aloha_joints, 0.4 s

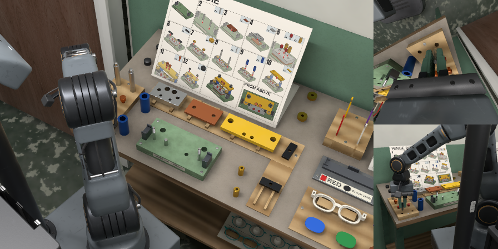R joints -58 7 119 1 53 60, 252 317 72, -1 1 -100, 4 100 1, 9. Torso joints 360. Base. Camera -248 -487 1152, 47 41 -78, 67 -74 1
[-1.019, 0.128, 2.075, 0.015, 0.931, 1.046, 0.09, 0.360, 0.000, 0.000, 0.000]

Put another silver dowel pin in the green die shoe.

[-0.849, -0.070, 2.135, 0.014, 1.074, 0.878, 0.00, 0.360, 0.000, 0.000, -0.001]
